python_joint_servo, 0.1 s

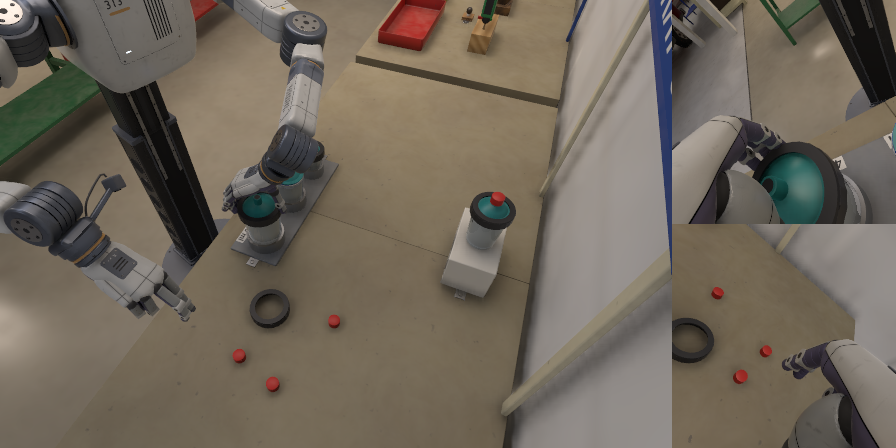R joints 60 69 -63 100 71 -55 15, 578 -350 1094, 0 0 -100, 96 29 0, 96, tips 15 -10 124, 24 104 125, 6 105 126, -9 40 66, -21 39 59. L joints 75 2 -86 55 112 -91 -102, 503 -61 1033, 1 -1 -100, 90 44 0, 92, tips 16 10 124, 22 -98 126, 4 -98 125, -13 -92 121, -28 -105 101. Torso joints 849. Base. Camera 1038 -412 1731, -41 47 -78, 76 65 -1
right.servo_j([1.051, 1.198, -1.103, 1.753, 1.232, -0.955, 0.260])
right.gripper.move(0.096)
right.move_thumb(0.015, -0.010, 0.124)
right.move_index(0.024, 0.104, 0.125)
right.move_middle(0.006, 0.105, 0.126)
right.move_ring(-0.009, 0.040, 0.066)
right.move_little(-0.021, 0.039, 0.059)
left.servo_j([1.315, 0.034, -1.509, 0.966, 1.963, -1.588, -1.778])
left.gripper.move(0.092)
left.move_thumb(0.016, 0.010, 0.124)
left.move_index(0.022, -0.098, 0.126)
left.move_middle(0.004, -0.098, 0.125)
left.move_ring(-0.013, -0.092, 0.121)
left.move_little(-0.028, -0.105, 0.101)
torso.move(0.849)
base.move(0.000, 0.000, 0.000)

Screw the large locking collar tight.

right.servo_j([1.052, 1.195, -1.103, 1.749, 1.233, -0.957, 0.258])
right.move_thumb(0.015, -0.011, 0.124)
right.move_index(0.023, 0.105, 0.125)
left.servo_j([1.317, 0.031, -1.507, 0.958, 1.963, -1.598, -1.777])
left.gripper.move(0.078)
left.move_thumb(0.016, -0.009, 0.127)
left.move_index(0.021, -0.088, 0.127)
left.move_middle(0.004, -0.092, 0.125)
left.move_ring(-0.013, -0.090, 0.121)
left.move_little(-0.028, -0.104, 0.102)
